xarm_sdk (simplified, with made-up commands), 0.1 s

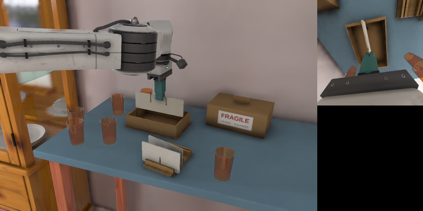R 938 -156 115, 0 0 -100, -100 2 0, 2. Base. Camera 136 -533 461, 83 40 -39, 43 -90 0
arm.set_servo_cartesian([937.8, -155.7, 115.4, -179.9, -0.1, -91.3])
arm.set_gripper_position(14)
base.move(0.0, 0.0, 0.0)

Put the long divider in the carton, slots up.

arm.set_servo_cartesian([937.9, -156.2, 110.1, -179.9, -0.1, -91.3])
arm.set_gripper_position(2)
